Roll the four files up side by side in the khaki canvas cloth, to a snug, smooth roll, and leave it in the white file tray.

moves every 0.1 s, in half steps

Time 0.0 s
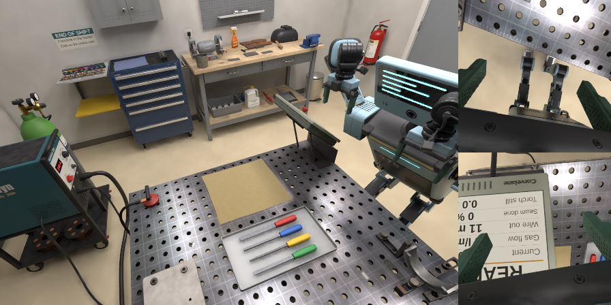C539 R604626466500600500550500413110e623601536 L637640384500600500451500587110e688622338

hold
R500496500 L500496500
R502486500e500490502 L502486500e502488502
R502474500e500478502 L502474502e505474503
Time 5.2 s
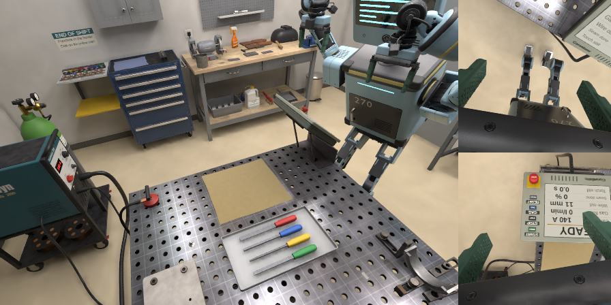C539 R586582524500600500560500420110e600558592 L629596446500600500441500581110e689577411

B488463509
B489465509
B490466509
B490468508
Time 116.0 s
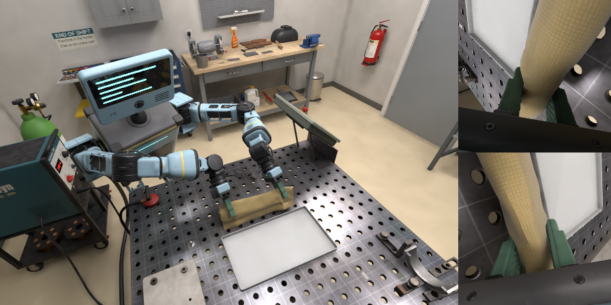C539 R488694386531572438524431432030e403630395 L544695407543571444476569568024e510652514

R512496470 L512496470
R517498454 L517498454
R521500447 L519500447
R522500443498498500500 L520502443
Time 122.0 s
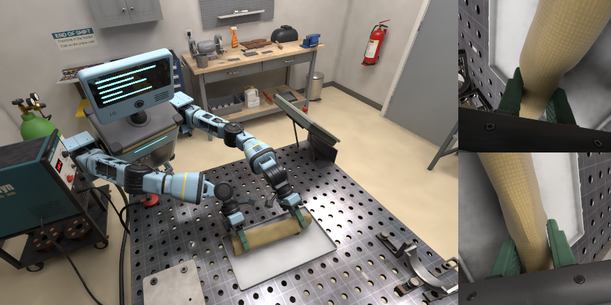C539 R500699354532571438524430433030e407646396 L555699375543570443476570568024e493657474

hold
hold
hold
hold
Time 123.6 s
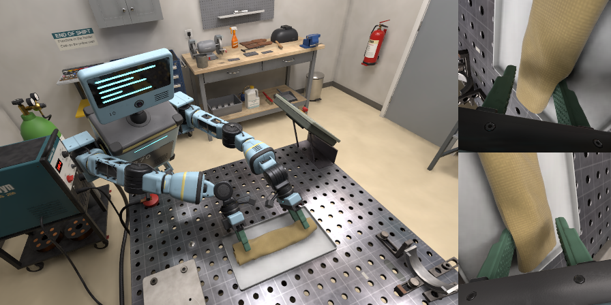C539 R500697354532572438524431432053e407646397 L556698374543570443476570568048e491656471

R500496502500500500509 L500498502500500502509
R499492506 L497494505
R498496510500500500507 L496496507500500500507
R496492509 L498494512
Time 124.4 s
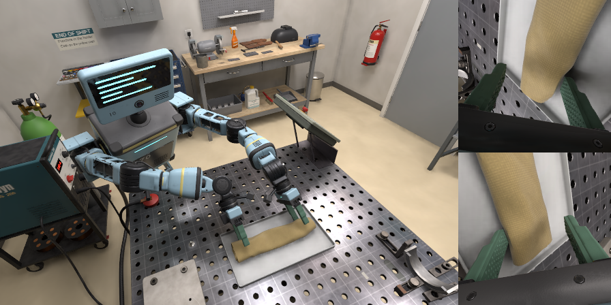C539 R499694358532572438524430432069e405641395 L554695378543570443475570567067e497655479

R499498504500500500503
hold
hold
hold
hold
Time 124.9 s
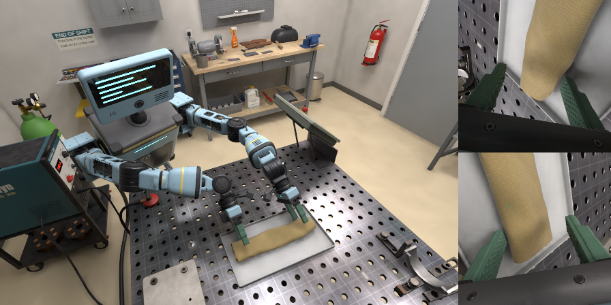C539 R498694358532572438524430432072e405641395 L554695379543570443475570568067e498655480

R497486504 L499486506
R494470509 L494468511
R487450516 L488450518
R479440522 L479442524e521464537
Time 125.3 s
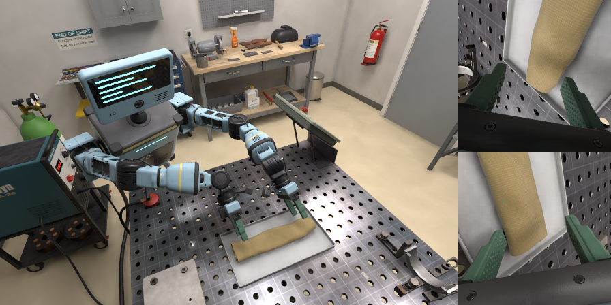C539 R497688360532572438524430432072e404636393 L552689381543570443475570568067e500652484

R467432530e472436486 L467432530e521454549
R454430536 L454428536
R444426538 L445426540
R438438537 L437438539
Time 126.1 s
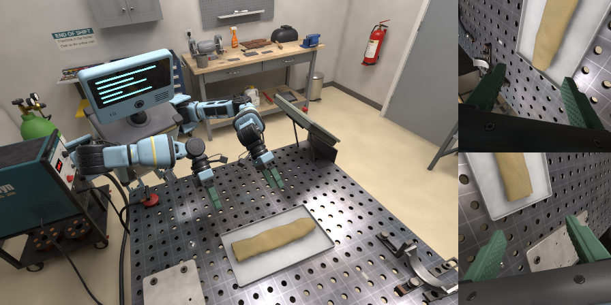C539 R476663374533571438524430433072e386612386 L532664395543570443475570567067e506638503

R480488508 L480488508
R493496503 L493496503
hold
hold
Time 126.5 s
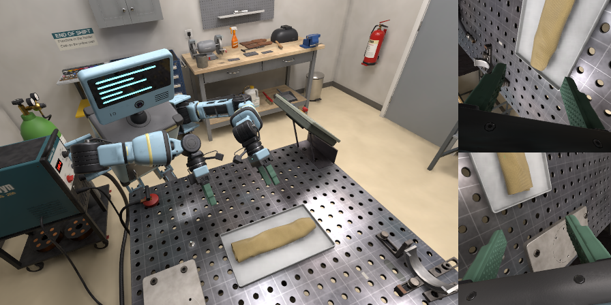C539 R474661376532572438524431432072e384610386 L529662396543570443475570567067e506637504

hold
hold
hold
hold
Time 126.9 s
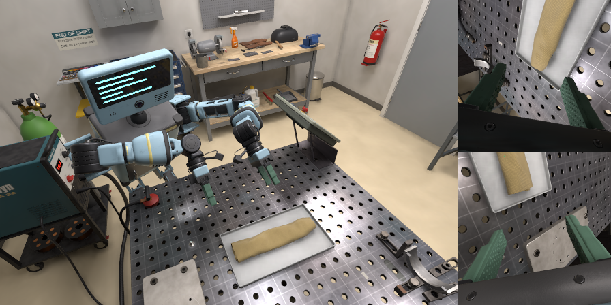C539 R474661376532572438524431432072e384610386 L529662396543570443475570567067e506637504

hold
hold
hold
hold
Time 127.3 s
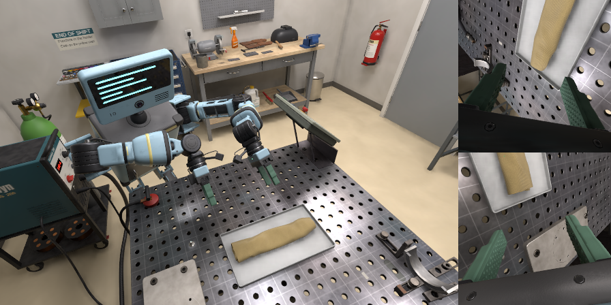C539 R474661376532572438524431432072e384610386 L529662396543570443475570567067e506637504

done
